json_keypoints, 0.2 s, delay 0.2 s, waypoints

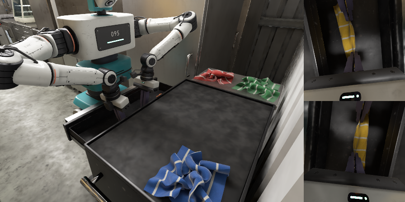R 293 -132 875, 2 21 -98, 100 0 2, 3. L 294 13 874, 2 -20 -98, -100 0 -2, 4. Base. Camera 780 -538 1382, -52 67 -53, 79 61 0
{"right": {"points": [290.6, -156.7, 992.5, 281.2, -131.8, 874.9, 304.6, -131.8, 875.3]}, "left": {"points": [291.8, 37.5, 991.5, 282.2, 13.3, 873.7, 305.7, 13.2, 874.2]}, "base": [0.0, 0.0, 0.000]}

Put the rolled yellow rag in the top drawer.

{"right": {"points": [299.5, -156.9, 992.3, 293.1, -132.0, 874.5, 318.3, -132.0, 875.8]}, "left": {"points": [297.9, 37.7, 991.3, 294.0, 13.4, 873.4, 313.9, 13.5, 874.5]}}
